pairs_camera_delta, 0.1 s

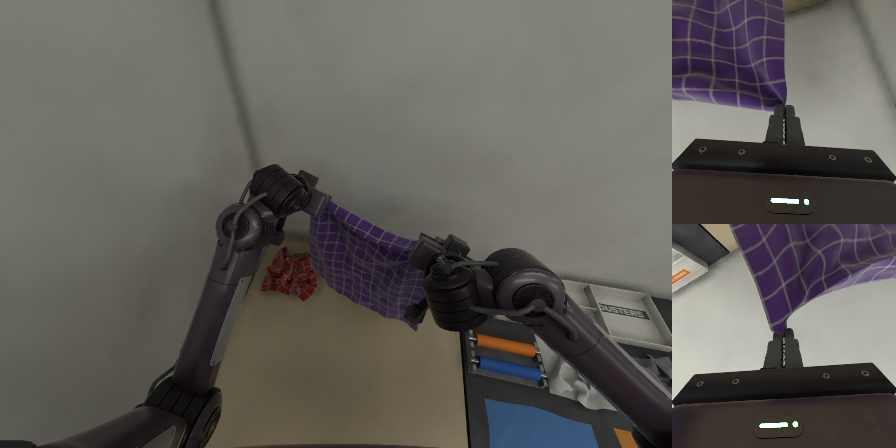R 205 40 555, 25 -26 93, -87 -48 10, 2. L -51 -64 644, 20 -6 98, -88 -46 15, 2. Base. Head 0 49. Camera 1641, 0 -66 -75

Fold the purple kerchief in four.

R: position x=+0 y=+1 z=-1 grip=+1 | L: position x=-1 y=+1 z=-2 rotation rx=+0.1 ry=+0.0 rz=+0.0 grip=+1 | base forward=+0 left=+0 turn_left=+0.0
